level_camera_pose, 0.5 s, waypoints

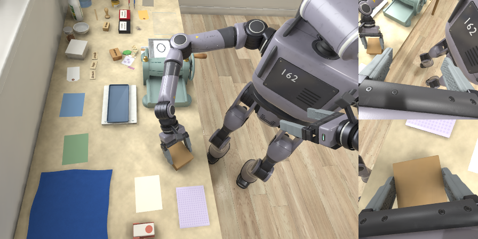R 91 866 371, 35 81 -48, -80 0 -59, 86. L 387 504 336, -33 66 67, 90 0 44, 94. Camera 911, 9 85 53, 99 -10 0
R523716343535581452420500441086 L597626334467566567590500544094

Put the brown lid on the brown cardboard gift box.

R523715343535581453420500441080
